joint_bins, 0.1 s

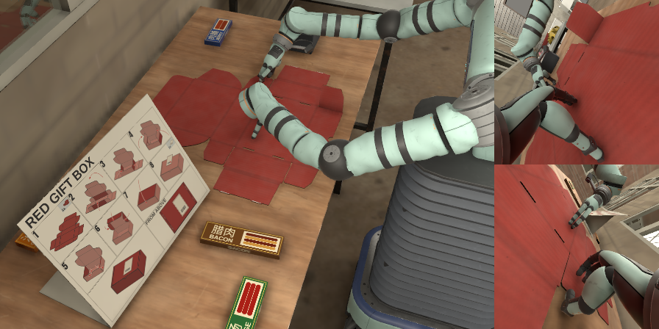R joints 53 27 -17 50 101 -74 -64, 645 -179 5, 29 14 -95, 19 96 20, 18, tips 13 17 92, 14 58 92, 5 37 62. L joints 61 24 -43 61 99 -71 -47, 590 30 12, 21 -4 -98, 3 100 -3, 81, tips 13 12 103, 17 -86 105, 4 -91 105. Torso joints 219. Base. Camera 248 1127 1033, 23 -66 -72, -94 -33 0

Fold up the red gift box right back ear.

128 128 130 128 132 126 127 11 128 128 128 128 128 128 128 128 128 128 128 128 128 128 128 128 228 128 128 128 128 128 128 128 128 128 128 128 128 128
